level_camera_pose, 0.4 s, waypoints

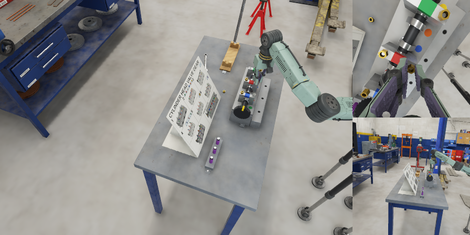R 398 925 935, 0 100 0, 99 0 12, 12. Base. Camera 1107, -2 80 60, 100 3 0
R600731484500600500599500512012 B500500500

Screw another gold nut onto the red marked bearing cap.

R599731484500600500569500427007
